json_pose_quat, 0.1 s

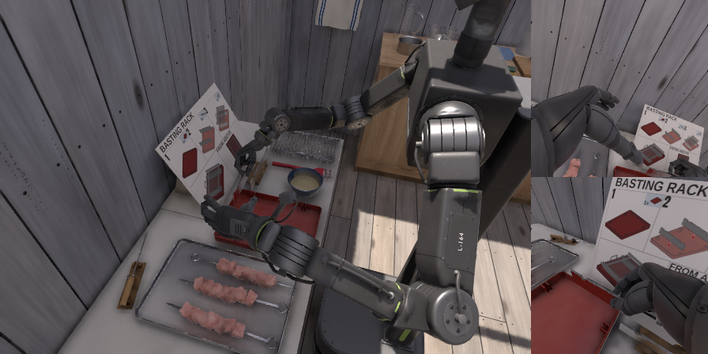R 564 41 108, -15 53 -84, 98 17 -7, 0, tips 13 34 104, 18 47 103, 4 46 101, -8 34 55, -18 33 50. L 470 372 343, 41 -83 -37, -91 -40 -10, 81, tips 13 10 103, 18 -89 104, 3 -90 105, -11 -90 102, -24 -88 86. Base. Camera 260 815 858, 21 -70 -68, -95 -30 1
{"right": {"position": [0.564, 0.041, 0.108], "rotation": [0.239, -0.626, -0.725, -0.158], "gripper": 0.000, "thumb": [0.013, 0.034, 0.104], "index": [0.018, 0.047, 0.103], "middle": [0.004, 0.046, 0.101], "ring": [-0.008, 0.034, 0.055], "little": [-0.018, 0.033, 0.050]}, "left": {"position": [0.470, 0.372, 0.343], "rotation": [0.269, 0.678, -0.477, 0.490], "gripper": 0.081, "thumb": [0.013, 0.010, 0.103], "index": [0.018, -0.089, 0.104], "middle": [0.003, -0.090, 0.105], "ring": [-0.011, -0.090, 0.102], "little": [-0.024, -0.088, 0.086]}, "base": [0.000, 0.000, 0.000]}

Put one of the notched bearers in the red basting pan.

{"right": {"position": [0.550, 0.094, 0.108], "rotation": [0.243, -0.621, -0.728, -0.157], "thumb": [0.014, 0.043, 0.101], "index": [0.018, 0.043, 0.101], "middle": [0.003, 0.041, 0.098], "little": [-0.018, 0.033, 0.051]}}
